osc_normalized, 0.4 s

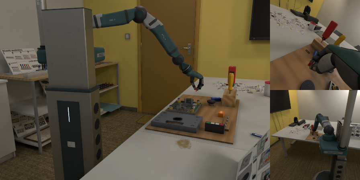R 329 -652 91, 23 -3 -97, 8 -100 5, 0, tips 15 39 124, 24 54 125, 6 53 125. Base. Camera -1169 -649 416, 94 26 -22, 26 -96 -1

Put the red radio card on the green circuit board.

[-0.002, -0.002, -0.001, 0.000, 0.000, 0.000, 1.00, 0.000, 0.000, 0.000, 0.000, 0.000, 0.000, 0.000, 0.000, 0.000, -0.352, -0.012, 0.121]
